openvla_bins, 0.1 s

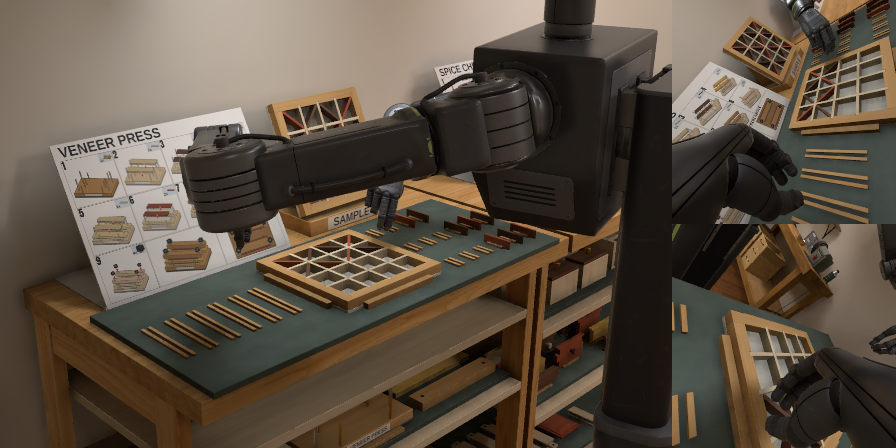R 95 -1 1803, -20 93 32, -16 29 -94, 12, tips 12 26 104, 19 51 105, 5 51 105, -8 33 56, -18 33 51. L -151 23 1483, 0 94 35, -2 35 -94, 13, tips 13 -27 105, 20 -52 106, 5 -52 105, -8 -34 56, -18 -33 50. Base. Camera 705, 0 -94 -35

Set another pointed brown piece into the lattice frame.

141 125 137 127 140 132 37 128 128 128 128 128 128 128 128 128 128 128 128 128 128 128 128 128 128 128 128 128 41 128 128 128 128 128 128 128 128 128 128 128 128 128 128 128 128 128 128
